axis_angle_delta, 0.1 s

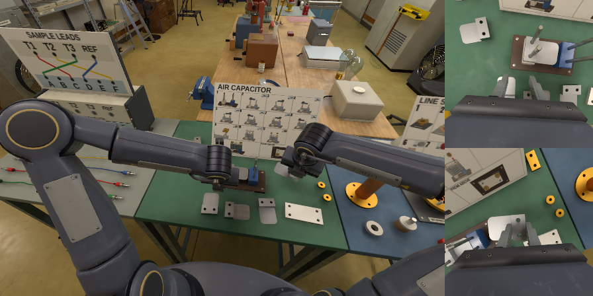R 458 -185 107, 30 -13 -94, -38 -93 0, 29. L 399 65 80, 36 2 -93, 3 -100 0, 44. Base. Camera 51 11 629, 68 10 -73, 14 -99 0

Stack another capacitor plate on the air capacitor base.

right position: 0.5 4.4 4.2; rotation: 0.00 0.00 1.00 8.5; gripper: 1.8
left position: -5.9 1.8 -1.0; rotation: -0.05 0.76 0.64 3.5; gripper: 7.1
base: 0.0 0.0 0.0
